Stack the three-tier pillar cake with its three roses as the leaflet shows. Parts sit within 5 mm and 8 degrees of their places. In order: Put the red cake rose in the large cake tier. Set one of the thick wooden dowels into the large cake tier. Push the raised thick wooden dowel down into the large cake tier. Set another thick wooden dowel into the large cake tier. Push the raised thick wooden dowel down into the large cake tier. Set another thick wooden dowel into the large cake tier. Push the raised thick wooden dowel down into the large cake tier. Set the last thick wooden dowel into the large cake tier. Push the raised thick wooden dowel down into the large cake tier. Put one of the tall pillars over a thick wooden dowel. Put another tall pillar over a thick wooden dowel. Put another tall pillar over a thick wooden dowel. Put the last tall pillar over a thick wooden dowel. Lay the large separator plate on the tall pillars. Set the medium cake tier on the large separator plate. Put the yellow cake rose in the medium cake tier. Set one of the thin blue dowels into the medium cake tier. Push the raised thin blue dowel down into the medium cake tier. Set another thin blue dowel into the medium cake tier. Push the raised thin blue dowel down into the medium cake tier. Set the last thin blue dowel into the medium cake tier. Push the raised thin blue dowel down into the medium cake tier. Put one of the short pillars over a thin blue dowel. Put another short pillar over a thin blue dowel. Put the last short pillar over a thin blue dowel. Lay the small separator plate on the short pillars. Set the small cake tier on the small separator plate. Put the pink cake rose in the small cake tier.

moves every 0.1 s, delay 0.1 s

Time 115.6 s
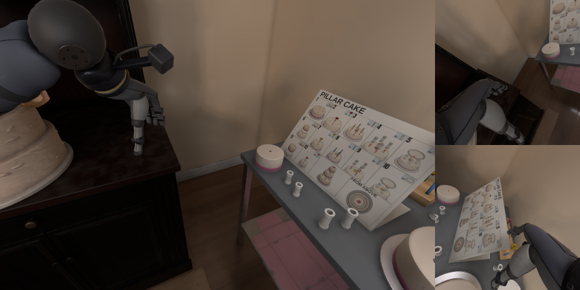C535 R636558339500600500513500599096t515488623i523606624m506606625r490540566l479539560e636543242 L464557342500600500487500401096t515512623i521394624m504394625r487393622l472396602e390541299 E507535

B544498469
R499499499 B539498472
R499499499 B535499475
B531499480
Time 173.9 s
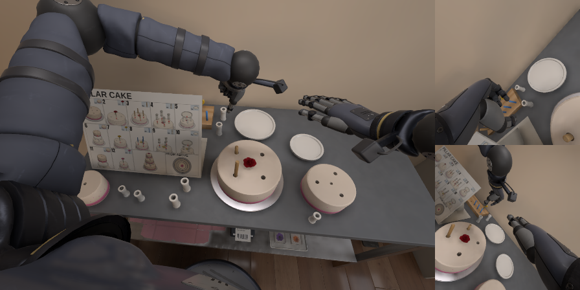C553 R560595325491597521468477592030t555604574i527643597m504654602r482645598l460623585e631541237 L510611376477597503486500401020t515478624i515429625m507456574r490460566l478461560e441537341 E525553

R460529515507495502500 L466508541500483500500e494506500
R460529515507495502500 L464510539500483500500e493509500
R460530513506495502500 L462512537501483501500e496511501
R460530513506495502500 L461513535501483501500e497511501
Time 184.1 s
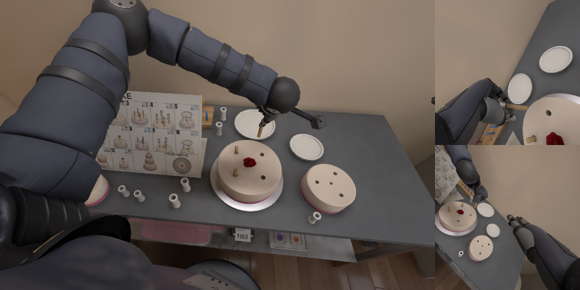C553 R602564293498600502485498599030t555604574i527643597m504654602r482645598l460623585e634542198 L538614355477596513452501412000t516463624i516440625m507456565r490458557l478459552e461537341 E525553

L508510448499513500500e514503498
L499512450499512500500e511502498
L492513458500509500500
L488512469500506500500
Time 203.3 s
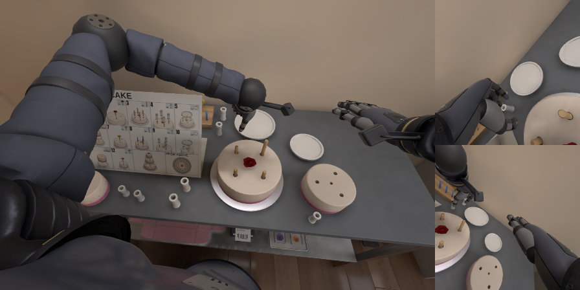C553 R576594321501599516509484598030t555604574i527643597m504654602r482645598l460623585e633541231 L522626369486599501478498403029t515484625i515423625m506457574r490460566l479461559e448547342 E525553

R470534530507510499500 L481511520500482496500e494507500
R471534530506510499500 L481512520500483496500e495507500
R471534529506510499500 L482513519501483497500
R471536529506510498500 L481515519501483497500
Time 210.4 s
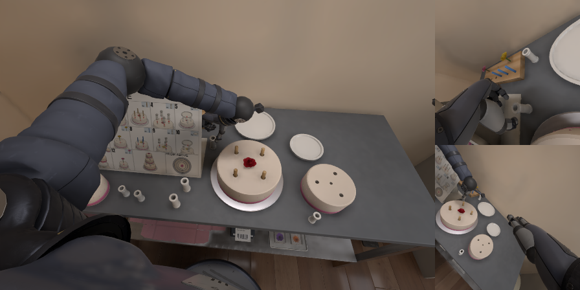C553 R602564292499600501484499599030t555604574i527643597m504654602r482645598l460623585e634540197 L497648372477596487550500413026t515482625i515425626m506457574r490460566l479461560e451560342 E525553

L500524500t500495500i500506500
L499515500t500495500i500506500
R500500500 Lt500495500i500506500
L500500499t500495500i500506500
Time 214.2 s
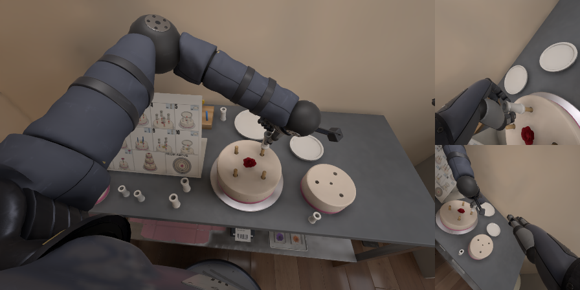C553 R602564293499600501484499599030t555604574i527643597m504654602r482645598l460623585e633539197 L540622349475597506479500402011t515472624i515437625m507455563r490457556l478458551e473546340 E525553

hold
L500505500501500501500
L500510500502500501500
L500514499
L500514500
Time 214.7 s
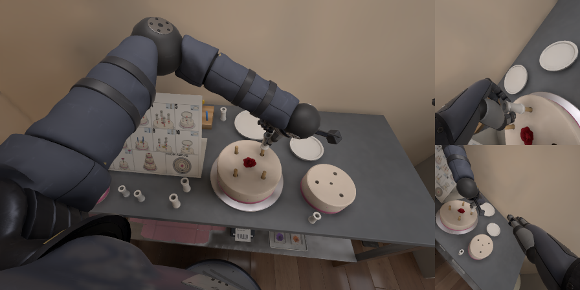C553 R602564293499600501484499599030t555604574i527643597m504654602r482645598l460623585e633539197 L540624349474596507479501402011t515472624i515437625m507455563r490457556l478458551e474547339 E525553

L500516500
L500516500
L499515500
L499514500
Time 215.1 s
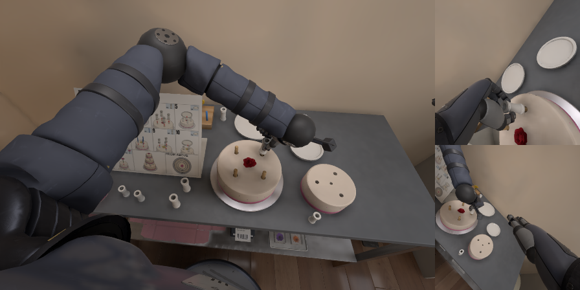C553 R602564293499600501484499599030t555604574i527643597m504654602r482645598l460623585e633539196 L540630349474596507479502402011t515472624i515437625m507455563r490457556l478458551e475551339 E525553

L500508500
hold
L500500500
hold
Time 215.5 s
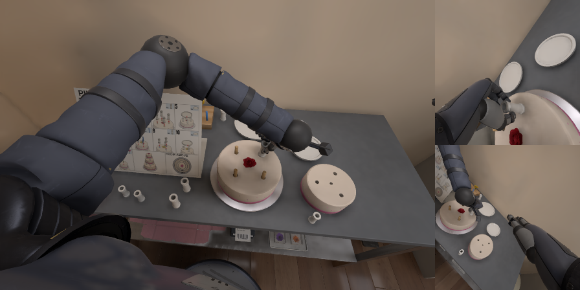C553 R602564293499600501484499599030t555604574i527643597m504654602r482645598l460623585e633539196 L540634349474596507479502402011t515472624i515437625m507455563r490457556l478458551e476554339 E525553

Lt501491498i501509497
Lt500497499i500503499
L500499500t500501500i500499500
L500498500t500502500i500498500
L500498500t500503500i500497500
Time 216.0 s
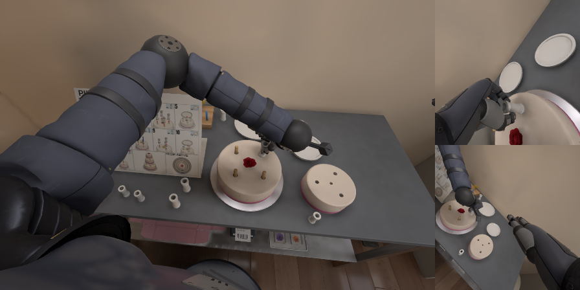C553 R602564293499600501484499599030t555604574i527643597m504654602r482645598l460623585e633539196 L540634349474596507479502402013t515473624i515435625m507455563r490457556l478458551e476554339 E525553

L500498500t500504500i500496500
L500497500t500511500i500488500m500501505r500502504l500502504
L500491500t500508500i500490500m500501506r500501504l500501503
Re500500499 L499483501m500500506r500502507l501502506e498487501
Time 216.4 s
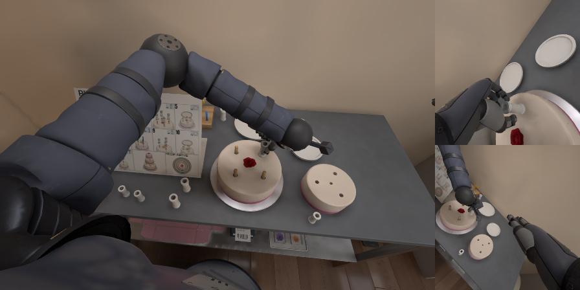C553 R602564293499600501484499599030t555604574i527643597m504654602r482645598l460623585e633539197 L540633349474596507479502402024t515480624i515427626m507456565r490458558l478459552e476553339 E525553

L496477505500502500500m499500506l500501503
L490475510500504499500m499501505r500500504l500500502
L475476513499507498500r500500502l500500502
L460480513499510497500m500500502r500500502
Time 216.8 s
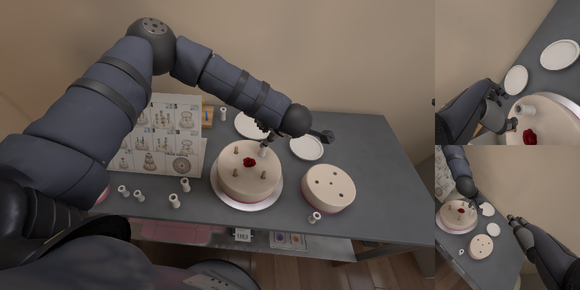C553 R602564293499600501484499599030t555604574i527643597m504654602r482645598l460623585e633539197 L537623352476597508475502403029t514483624i515423625m506456573r490459564l478460556e471547340 E525553

L450489506499513496500e433486503
L447497499498514496500r500500502l500500502e428491498
L448502493497515496500e428498491
L449507489497516496500e425503485
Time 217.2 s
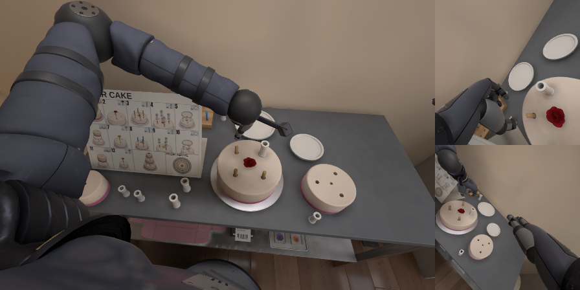C553 R602564293499600501484499599030t555604574i527643597m504654602r482645598l460623585e634539196 L517619354483598510457502410029t514483624i515423625m506456574r490459566l478461559e444542342 E525553

L450512486497516496500e427509478
L451513484496516496500r500501500l501500500
L452517481496516496500e429520462
L455518479496516496500e433525455
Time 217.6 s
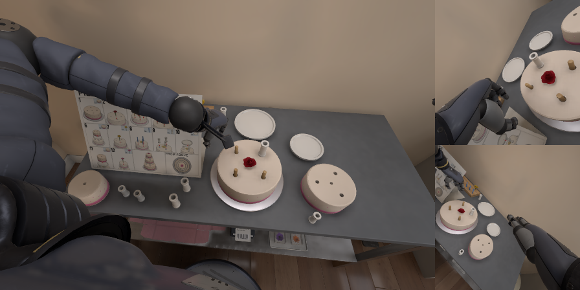C553 R602564293499600501484499599030t555604574i527643597m504654602r482645598l460623585e633539196 L496624347491599508436501423029t514483624i515423625m506456574r490460566l479461560e413544333 E525553

L457522477496515497500e443522453
L461524476496514497500e454517451
L467528473496514497500
L473530471497513498500
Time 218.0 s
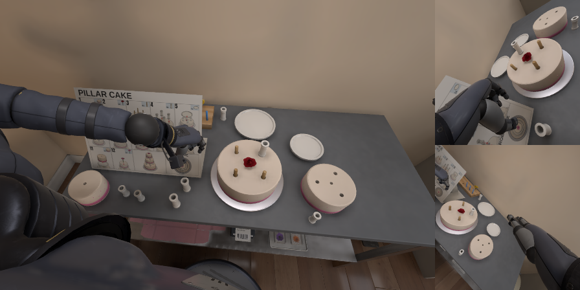C553 R602564293499600501484499599030t555604574i527643597m504654602r482645598l460623585e634539196 L479634337498600504421501439029t514483624i515423625m506456574r490460566l479461559e388554313 E525553

L484528474497510499500
L494523478497506499500
L500513488498503499500
L501505496
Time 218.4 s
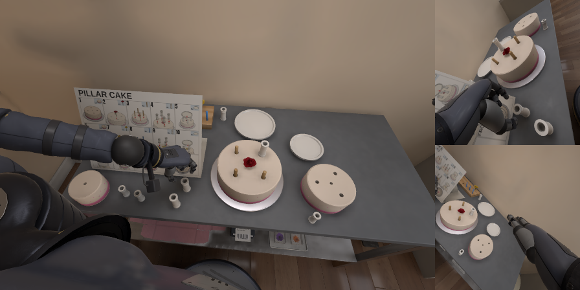C553 R602564293499600501484499599030t555604574i527643597m504654602r482645598l460623585e634539197 L473645326500600500414500450029t514483624i515423625m506456574r490460566l479461559e382556305 E525553

hold
hold
L500499500
hold
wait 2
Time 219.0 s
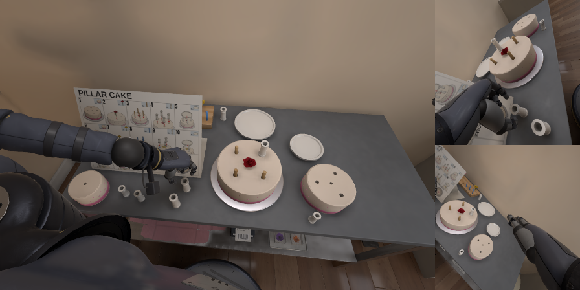C553 R602564293499600501484499599030t555604574i527643597m504654602r482645598l460623585e633539196 L473645326500600500414500450029t514483624i515423625m506456574r490460566l479461559e383556305 E525553

L500510500t501495500i500505500
L500521501501501501500
L500526500i500505500
L500523500500500500500t500496500i500505500
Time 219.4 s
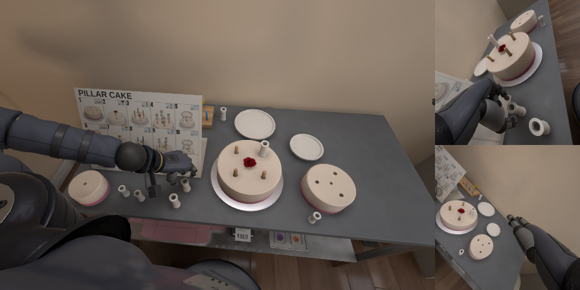C553 R602564293499600501484499599030t555604574i527643597m504654602r482645598l460623585e634539197 L473651327500600501413500451023t515479624i515427625m506456574r490460566l479461559e385558308 E525553

L500514500t500496500i500505500
Li500505500
Lt500496500i500505500
Lt500496500i500505500
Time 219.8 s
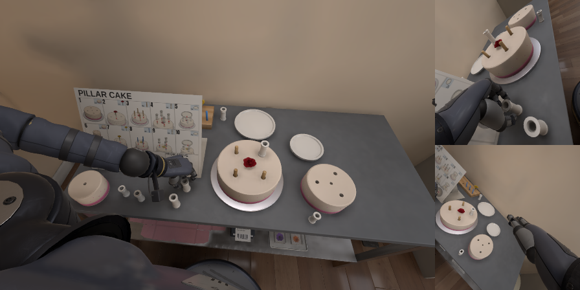C553 R602564293499600501484499599030t555604574i527643597m504654602r482645598l460623585e633539196 L473656326500600500413500450017t515476624i515432626m506456574r490460566l479461559e387560311 E525553

L500500500t500496500i500505500
Lt500496500i500506500
Lt500498499i500503499
Lt500494499i501506498m500500499r500499498l500500499
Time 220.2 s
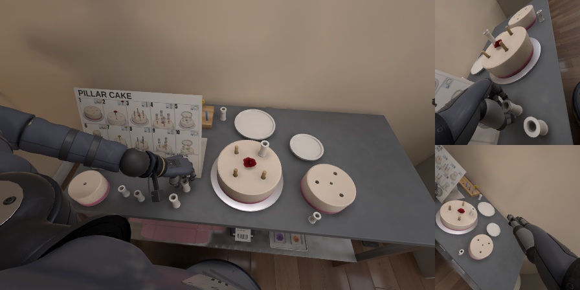C553 R602564293499600501484499599030t555604574i527643597m504654602r482645598l460623585e633539196 L473656326500600500413500450012t515473625i515436626m506456574r490460566l479461559e387560311 E525553

Lt500489497i501510496m500500497r500500497l500500497
Lt501488497i502511497
Lt501487497m500500497r500500497
Lt501488497m500500497r500500497l501499498
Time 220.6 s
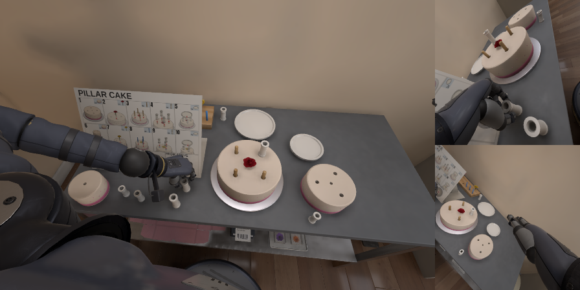C553 R602564293499600501484499599030t555604574i527643597m504654602r482645598l460623585e633539196 L473656326500600500413500450011t515472624i516437625m506456571r490460563l479460557e387560311 E525553

Li501511497m500500497l501499498
Lm500500497r500500497l500499498
L500498500
L501487501m500500497r500500497l500500498
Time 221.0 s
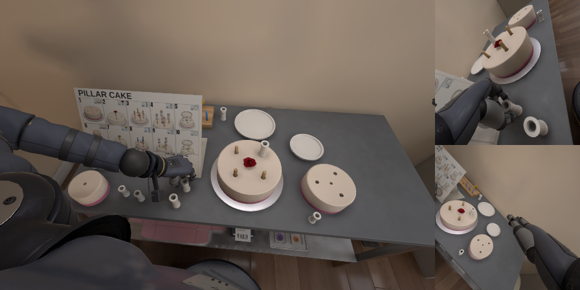C553 R602564293499600501484499599030t555604574i527643597m504654602r482645598l460623585e633539196 L473656326500600500413500450011t515472624i515437625m506456568r491460560l479459555e387560311 E525553

L503474502
L511464506m500500497r500499498l500499498
L521460511
L529461516m500499497r499499499l500499498
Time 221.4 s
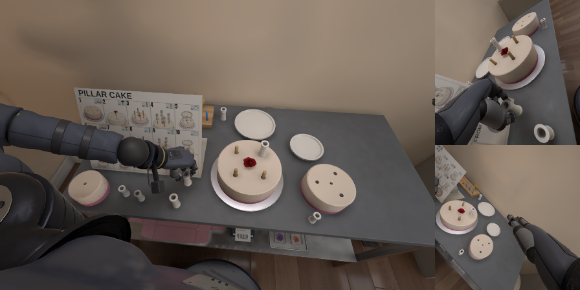C553 R602564293499600501484499599030t555604574i527643597m504654602r482645598l460623585e634539197 L477644328500600501413500450011t515472624i515437625m506456565r491460558l479459552e385557309 E525553

L534465519
L537469521r499499499
L538473521
L540476522
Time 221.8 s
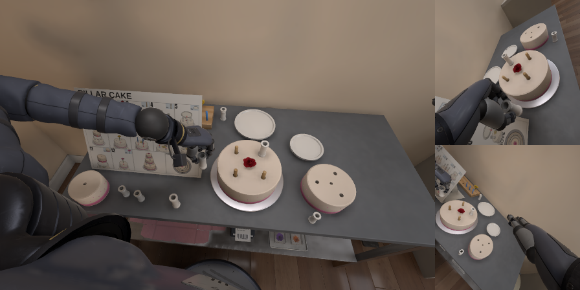C553 R602564293499600501484499599030t555604574i527643597m504654602r482645598l460623585e633539196 L491629336500600500413500450011t515472624i515437625m506455562r490459557l478458551e393554318 E525553

L541478523r500498499
L543481524
L542487523
L534496519
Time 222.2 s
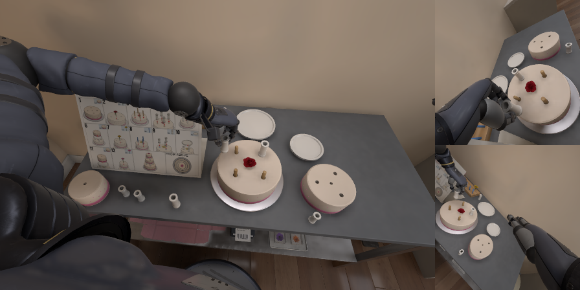C553 R602564293499600501484499599030t555604574i527643597m504654602r482645598l460623585e633539196 L509621346500600500413500450011t515472624i515437625m506455562r490457556l478458551e408550330 E525553

L523504513
L511505507e513498506
L503502502e505498502
hold
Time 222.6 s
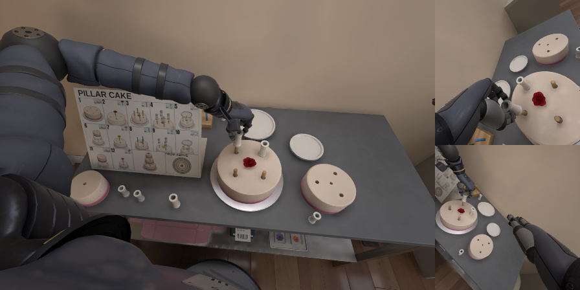C553 R602564293499600501484499599030t555604574i527643597m504654602r482645598l460623585e633539196 L518621351500600500413500450011t515472624i515437625m506455562r490457556l478458551e419549336 E525553

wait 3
L500500500
hold
hold
L500505500
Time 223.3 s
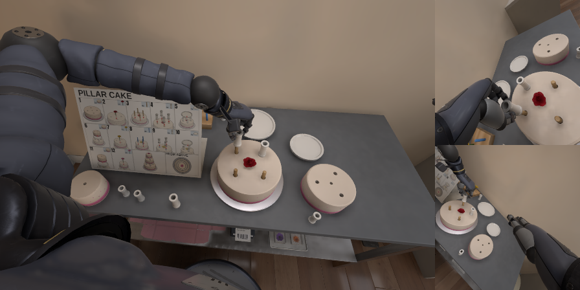C553 R602564293499600501484499599030t555604574i527643597m504654602r482645598l460623585e633539196 L518622351500600500413500450011t515472624i515437625m506455562r490457556l478458551e419549336 E525553

L500510500
L500513500
L500514500
L500516500
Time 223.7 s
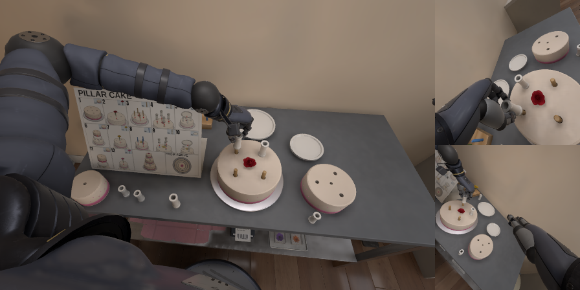C553 R602564293499600501484499599030t555604574i527643597m504654602r482645598l460623585e633539196 L518626351500600500413500450011t515472624i515437625m506455562r490457556l478458551e420551336 E525553

L500516500
L500515500
L500514499
L500508500
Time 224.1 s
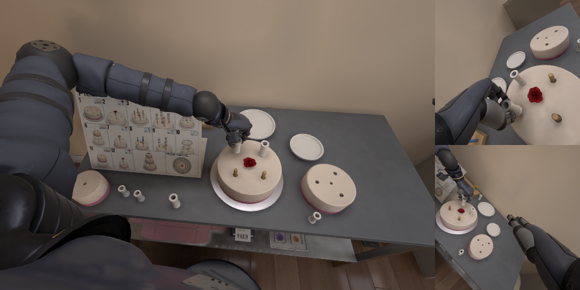C553 R602564293499600501484499599030t555604574i527643597m504654602r482645598l460623585e633539196 L518633351500600500413500450011t515472624i515437625m506455562r490457556l478458551e421555337 E525553

L500503500
hold
hold
L500499500t501492498i501509498
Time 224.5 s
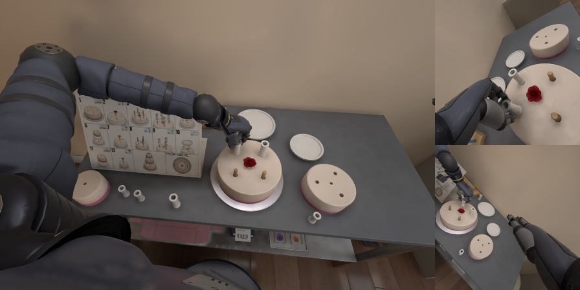C553 R602564293499600501484499599030t555604574i527643597m504654602r482645598l460623585e634539197 L518634351500600500413500450011t515472624i515437625m506455562r490457556l478458551e421556337 E525553

Lt500497499i500503499
L500498500t500501500i500499500
Lt500502500i500498500
L500498500t500503500i500497500
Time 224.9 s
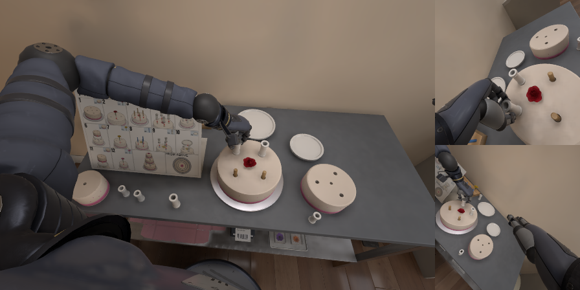C553 R602564293499600501484499599030t555604574i527643597m504654602r482645598l460623585e633539196 L518633351500600500413500450013t515473624i515435626m506455562r490457556l478458551e421556337 E525553

L500497500t500504500i500496500
L500491500t500511500i500488500m500501505r500502504l500502504
L499484499t500508500m500501506r500501503l500501503
Re500500500 L497476498500502500500m500500506r500502507l501502506e494483498
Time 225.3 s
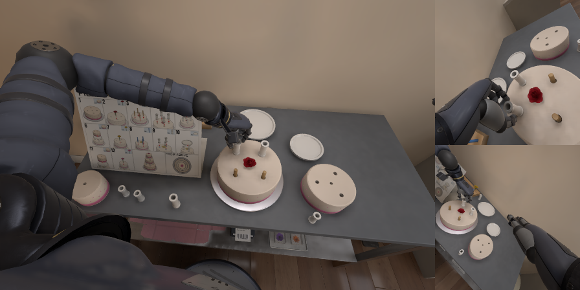C553 R602564293499600501484499599030t555604574i527643597m504654602r482645598l460623585e633539196 L518631351500600500413500450024t515480624i515427626m506456565r490458558l478459553e421555337 E525553

L493472494500504500500m500500506r500501504
L482477486500507500500m500500505r500500504l500500503
L470487478500510500500m500501505r500500502l500500502
L462497473500513500500r500500502l500500502
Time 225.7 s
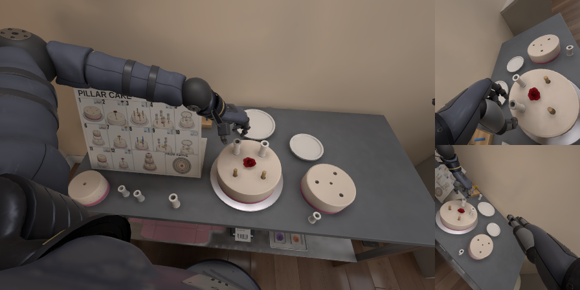C553 R602564293499600501484499599030t555604574i527643597m504654602r482645598l460623585e633539196 L512621347500600501410500457029t515483624i515422626m506456572r490459563l478460557e415549334 E525553

L460505470500515500500r500500502
L461511470499516500500r500500502
L462515470499516501500r500501501
L462517471499516501500r500501501
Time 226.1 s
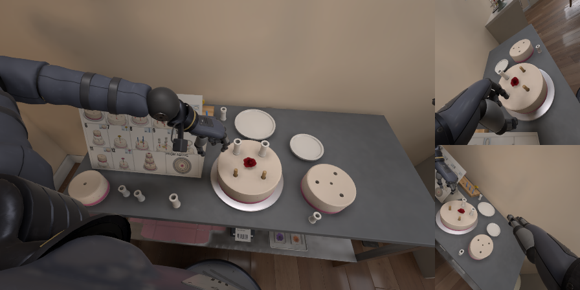C553 R602564293499600501484499599030t555604574i527643597m504654602r482645598l460623585e634539196 L496624334500600501403501478029t515483624i515422626m506457574r490459565l478461559e398550323 E525553

L462519471500516500500
L463521472500516500500
L463523473500516500500
L465525474499515501500
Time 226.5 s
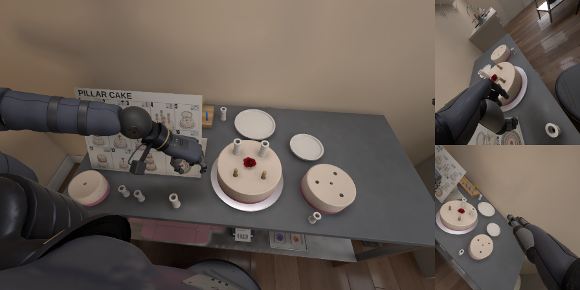C553 R602564293499600501484499599030t555604574i527643597m504654602r482645598l460623585e634539197 L479632322500600500400500501029t515483624i515422626m506457574r490460566l478461559e385553309 E525553

L468526476500514501500l500500501
L475525481500511500500
L483522488500508500500
L491514494
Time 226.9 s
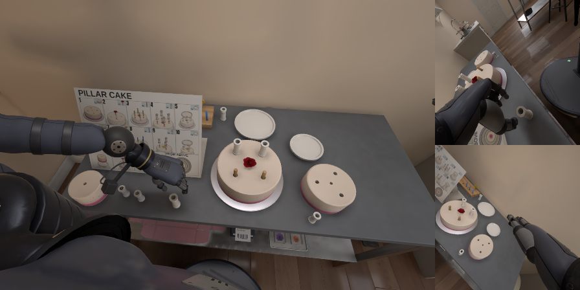C553 R602564293499600501484499599030t555604574i527643597m504654602r482645598l460623585e634539197 L467642313501600500402501518029t515483624i515422626m506457574r490460566l478461560e379555299 E525553

hold
hold
hold
hold
hold
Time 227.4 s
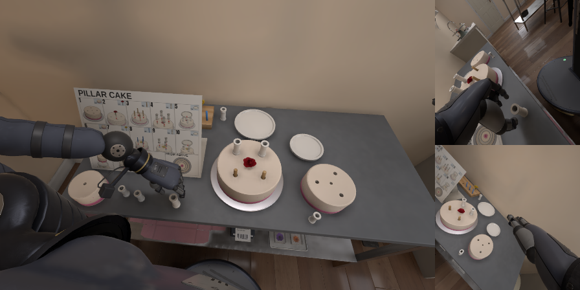C553 R602564293499600501484499599030t555604574i527643597m504654602r482645598l460623585e633539197 L466645312500600500402500521029t515483624i515422626m506457574r490460566l478461560e379555298 E525553

hold
L500510500t500495500i500506500
L500521500
L500526500i500506500
L500523500t500496500i500506500e509508513
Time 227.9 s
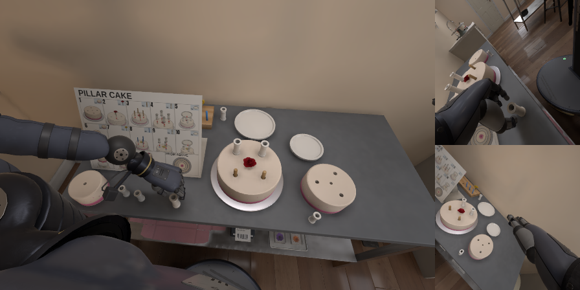C553 R602564293499600501484499599030t555604574i527643597m504654602r482645598l460623585e633539197 L466651312500600500402500521023t515480624i515427626m506457574r490460566l478461560e380556302 E525553

L500514500i500506500e505506505
Lt500496500i500506499
Lt500496500i500507500
Lt500496500i500506500
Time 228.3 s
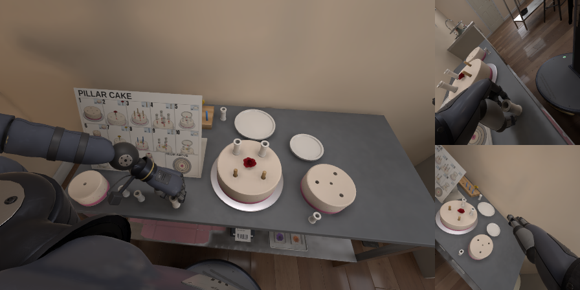C553 R602564293499600501484499599030t555604574i527643597m504654602r482645598l460623585e634539197 L466656312500600500402500521016t515476624i515434625m506457574r490460566l478461560e383558305 E525553

Lt500496500
Lt500498500i500503499
Lt501494499i501506498m500500498r500500499l501500499
Lt501490497i502511496m500500497r500500497l501500497
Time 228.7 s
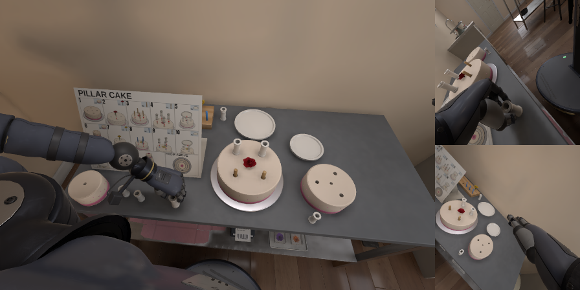C553 R602564293499600501484499599030t555604574i527643597m504654602r482645598l460623585e633539196 L466655312500600500402500521013t515474625i515437626m506457574r490460566l478461560e382558305 E525553

Lt501488497
Lt501487497i502512497m500500497r500500497
Lm500500497r500500497l501500498
Lm500500497l501500498
